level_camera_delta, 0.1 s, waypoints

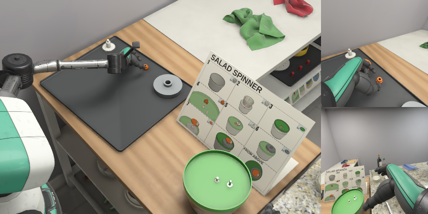R 191 792 363, 3 62 79, 91 -34 23, 96, tips 15 -12 123, 21 106 124, 4 106 125, -13 107 122, -28 104 102. L -71 1106 1194, 60 76 26, 36 4 -93, 20, tips 15 -23 124, 15 -71 126, 6 -44 74, -10 -40 66, -21 -39 60. Base. Camera 2035, 1 76 65, 100 -1 0

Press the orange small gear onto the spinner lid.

R500500500 L513516506500501500499t500500500i500500500m500500500r500500499l500501499 B500499500
